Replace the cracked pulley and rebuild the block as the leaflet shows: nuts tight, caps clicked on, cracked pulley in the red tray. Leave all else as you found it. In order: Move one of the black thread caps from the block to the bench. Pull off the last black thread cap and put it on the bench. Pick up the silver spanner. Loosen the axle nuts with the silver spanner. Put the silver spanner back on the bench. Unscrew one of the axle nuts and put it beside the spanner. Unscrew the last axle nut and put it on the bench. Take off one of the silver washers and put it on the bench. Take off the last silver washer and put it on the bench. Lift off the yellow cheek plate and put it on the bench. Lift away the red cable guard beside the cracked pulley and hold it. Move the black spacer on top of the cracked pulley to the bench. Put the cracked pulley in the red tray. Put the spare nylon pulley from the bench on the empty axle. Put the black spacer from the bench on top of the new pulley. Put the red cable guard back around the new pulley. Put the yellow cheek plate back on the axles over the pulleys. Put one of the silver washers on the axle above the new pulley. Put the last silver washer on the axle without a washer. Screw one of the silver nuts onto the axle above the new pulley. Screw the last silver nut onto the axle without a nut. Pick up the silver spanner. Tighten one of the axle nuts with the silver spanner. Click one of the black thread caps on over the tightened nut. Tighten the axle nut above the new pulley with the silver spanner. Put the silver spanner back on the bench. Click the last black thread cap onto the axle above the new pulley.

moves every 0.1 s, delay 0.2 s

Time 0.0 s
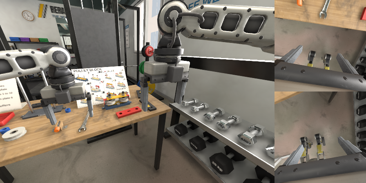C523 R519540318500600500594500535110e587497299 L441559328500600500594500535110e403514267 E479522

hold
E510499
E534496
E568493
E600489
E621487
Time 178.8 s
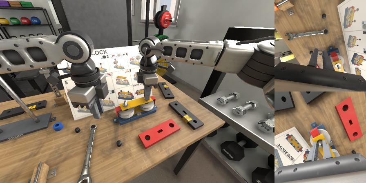C536 R511574342500600500503500400016e571520303 L466567311500600500517500599016e398519289 E500536

R499500501500559500500
R499500501501559500500e499491498
R499500501501559500500
R499500501501558500500
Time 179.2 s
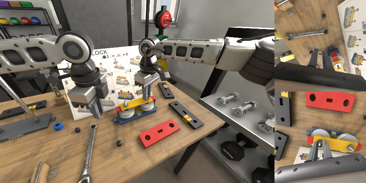C536 R511574342500600499425500434016e571518303 L466567311500600500517500599016e398519289 E500536

R499500501501558500500
R499500501501559500500
R499500501501559500500
R499500501500559500500
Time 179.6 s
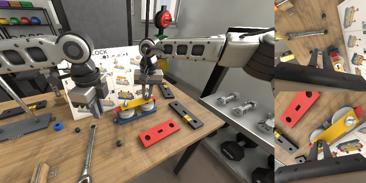C536 R510574342500600499401500516016e570515302 L466567311500600500517500599016e398519289 E500536

R500500501500559500500e496488497
R500500501500559500500
R500500501500558499500
R500500501500558499500
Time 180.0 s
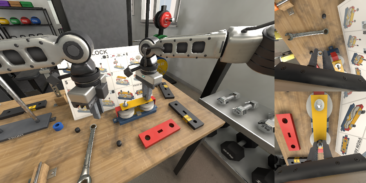C536 R510574342500600500450500587016e569511301 L466567311500600500517500599016e398519289 E500536

R500500501500555500500
R500500501500535500500
R500500500500508500510
R500500500500478500500
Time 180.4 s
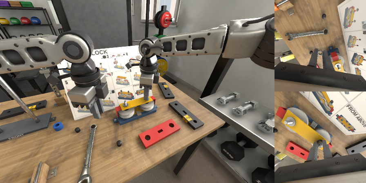C536 R510574342500600500529500596016e568507300 L466567311500600500517500599016e398519289 E500536

R500500500500454500500
R500500500500444500500
R500500500500442500500
R500500500500442500500
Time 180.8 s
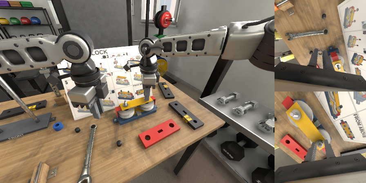C536 R510574342500600500487500599026e568509301 L466567311500600500517500599016e398519289 E500536

R500500500500442500500
R500500500500442500500
R500500500500442500500
R501500500500442500500
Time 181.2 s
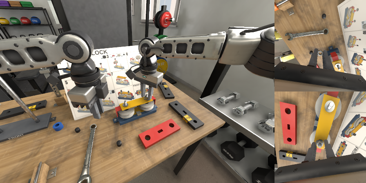C536 R510574342500600500416500554026e570513302 L466567311500600500517500599016e398519289 E500536

R500500500500442500500
R500501500500442500500e500503501
R500500500500442500500
R500500500500442500500
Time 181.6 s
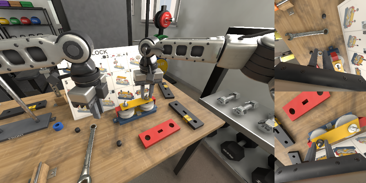C536 R510574342500600500405500470026e570516303 L466567311500600500517500599016e398519289 E500536

R500500500500442501500
R500500500500442501500
R500500500500443500500
R500501500500443500500
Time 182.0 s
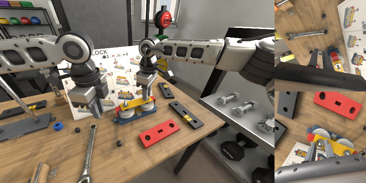C536 R510574342500600500462500408026e571518303 L466567311500600500517500599016e398519289 E500536

R499500500500442500500
R500500500500442500500
R500500500500442500500
R501500500500442500500e501502500
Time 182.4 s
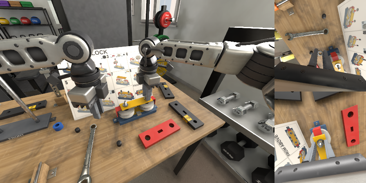C536 R510574342500600500546500411026e571521303 L466567311500600500517500599016e398519289 E500536

R500500500500442500500
R500500500500442500500
R500500500500446500500
R500500500500467500500
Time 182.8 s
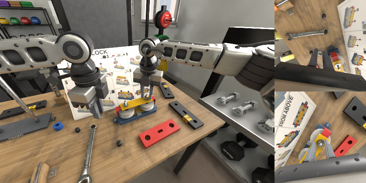C536 R510574342500600500599500489026e571523304 L466567311500600500517500599016e398519289 E500536

R500500500500488500500
hold
hold
R500500500500524500474
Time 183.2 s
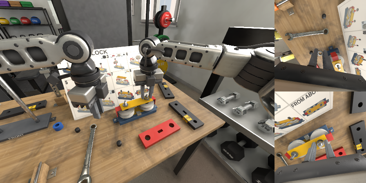C536 R510574342500600500598500519026e571523304 L466567311500600500517500599016e398519289 E500536

R500500500500548500500
R499500500500557500500e499493499
R499500500500557500500
R499500500500557500500
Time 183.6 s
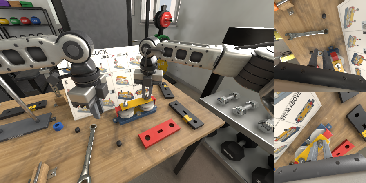C536 R510574342500600500597500474017e571523304 L466567311500600500517500599016e398519289 E500536

R499500500500557500500
R499500500500558500500
R499500500500558500500
R499500500500557500500
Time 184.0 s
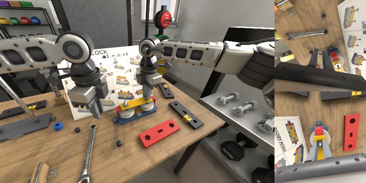C536 R510574342500600500543500410016e571521303 L466567311500600500517500599016e398519289 E500536

R499500500500557500500
R499500500500557500500e498492499
R499500501500557500500
R499500501500557500500
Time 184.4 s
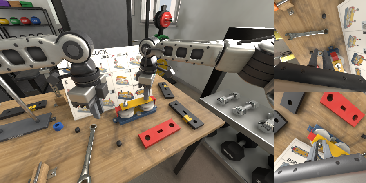C536 R510574342500600500459500409016e571519303 L466567311500600500517500599016e398519289 E500536

R499500501500557500500
R499500501501557500500
R499500501501557500500
R499500501500557500500
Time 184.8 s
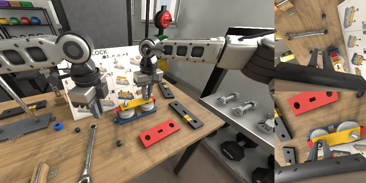C536 R510574342500600500402500482016e571516302 L466567311500600500517500599016e398519289 E500536

R499500501500557500500e497491498
R499500501500557500500
R499500501500558500500
R499500501500558500500
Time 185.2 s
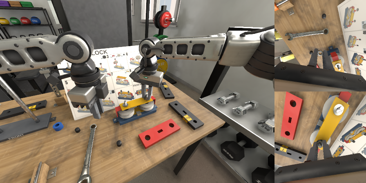C536 R510574342500600500416500554016e570514302 L466567311500600500517500599016e398519289 E500536

R499500501500557500500
R500500501500557500500
R500500501500553500500
R499500501500533500500
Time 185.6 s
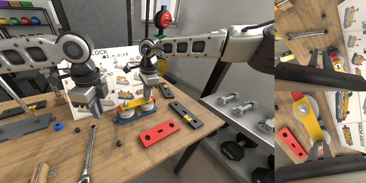C536 R510574342500600500487500599016e569510301 L466567311500600500517500599016e398519289 E500536

R499500500500508500510
R499500500500478500500
R500500500500454499500
R501500500500444500500e501505502
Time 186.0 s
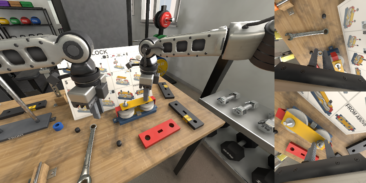C536 R510574342500600500512500599026e569509301 L466567311500600500517500599016e398519289 E500536

R501500500500442500500
R500500500500442500500
R500500500500442500500
R500500501500442500500
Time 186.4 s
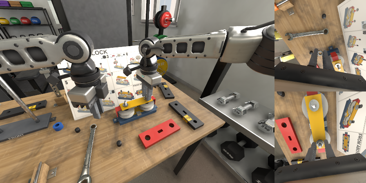C536 R510574342500600500433500574026e569512302 L466567311500600500517500599016e398519289 E500536

R500500500500442500500
R500500500500442500500
R500500500500442500500
R500500500500442500500
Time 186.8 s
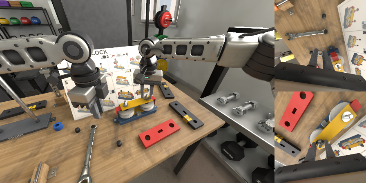C536 R510574342500600500400500507026e570515302 L466567311500600500517500599016e398519289 E500536

R500500500500442500500
R500501500500442500500e501502500
R500500500500442500500
R500499500500442500500
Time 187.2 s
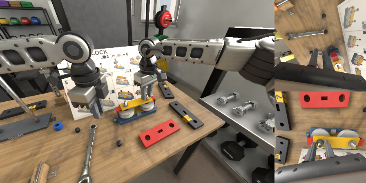C536 R510574342500600500431500428026e571518303 L466567311500600500517500599016e398519289 E500536

R500500500500443500500
R500501500500443500500
R500501500500442500500
R500500500500442500500
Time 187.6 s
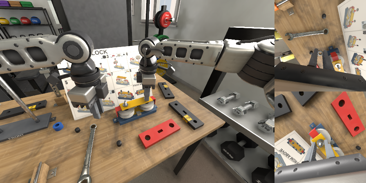C536 R510574342500600500510500401026e571519303 L466567311500600500517500599016e398519289 E500536

R500500500499442500500
R500500500500442500500
R500500500500442500500
R500500500500442500500
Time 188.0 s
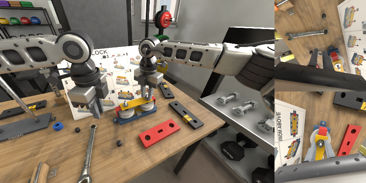C536 R510574342500600500583500444026e571522304 L466567311500600500517500599016e398519289 E500536

R500500500500446500500e500500500
R500500500500466500500
R500500500500492500474
R500500500500523500500
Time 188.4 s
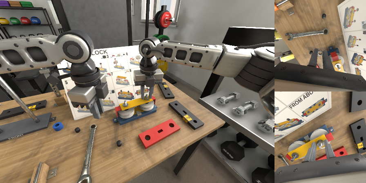C536 R510574342500600500598500521026e571523304 L466567310500600500517500599016e398519289 E500536

R499500500500547500500
R499500500500556500500
R499500500500558500500
R499500500500558500500
